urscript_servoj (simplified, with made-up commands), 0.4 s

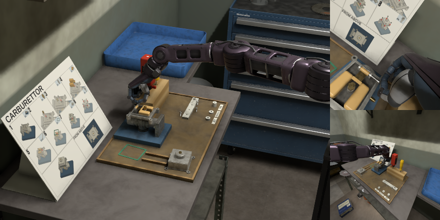R joints 100 117 -112 33 114 -50 -7, 18 -776 1004, 20 15 -97, 19 -98 -12, 0, tips 15 34 90, 17 42 92, 6 36 60, -8 34 53, -18 33 48. Torso joints 752. Base. Camera 1495 -35 2002, -78 -34 -53, -40 91 1
servoj([1.7481, 2.0495, -1.9478, 0.5827, 1.9970, -0.8750, -0.1239])
rq_move(255)
set_thumb([0.015, 0.034, 0.090])
set_index([0.017, 0.042, 0.092])
set_middle([0.006, 0.036, 0.060])
set_ring([-0.008, 0.034, 0.053])
set_little([-0.018, 0.033, 0.048])
set_torso([0.752])
set_base([0.000, 0.000, 0.0000])

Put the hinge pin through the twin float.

servoj([1.7092, 2.0717, -1.9342, 0.6570, 1.9837, -0.8515, -0.0698])
set_thumb([0.015, 0.036, 0.089])
set_index([0.017, 0.040, 0.090])
set_middle([0.006, 0.037, 0.058])
set_ring([-0.009, 0.035, 0.051])
set_little([-0.018, 0.034, 0.047])
